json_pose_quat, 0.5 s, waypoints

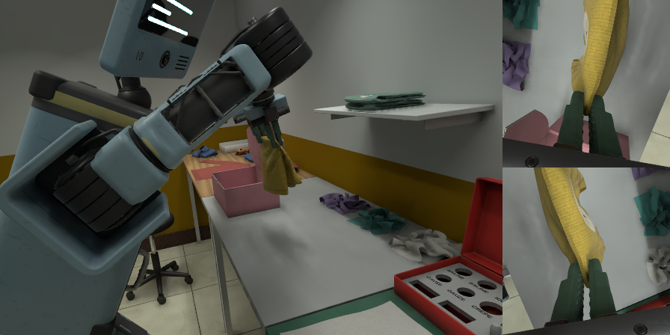R 468 79 317, 27 14 -95, 96 -6 27, 8. L 465 197 315, 28 -13 -95, -96 -3 -27, 8. Base. Camera 156 -747 466, 26 94 -24, 95 -29 -10
{"right": {"position": [0.468, 0.079, 0.317], "rotation": [0.046, 0.711, 0.686, 0.148], "gripper": 0.008}, "left": {"position": [0.465, 0.197, 0.315], "rotation": [0.050, -0.702, 0.695, -0.147], "gripper": 0.008}, "base": [0.000, 0.000, 0.000]}

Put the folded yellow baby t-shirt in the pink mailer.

{"right": {"position": [0.467, 0.090, 0.318], "rotation": [0.045, 0.712, 0.686, 0.147]}, "left": {"position": [0.463, 0.208, 0.317], "rotation": [0.048, -0.703, 0.695, -0.144]}}
